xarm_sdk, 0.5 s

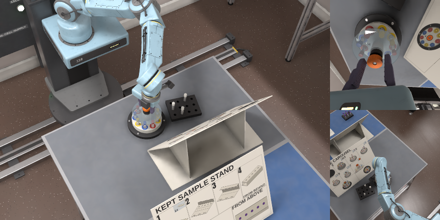R 680 43 112, 1 0 -100, 94 35 1, 44. Camera 1476 -425 1445, -47 32 -82, 52 85 3
arm.set_servo_cartesian([679.7, 43.5, 112.3, 179.6, -0.1, 110.2])
arm.set_gripper_position(522)

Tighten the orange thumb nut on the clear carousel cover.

arm.set_servo_cartesian([661.5, 57.2, 112.7, 179.8, 0.1, 173.4])
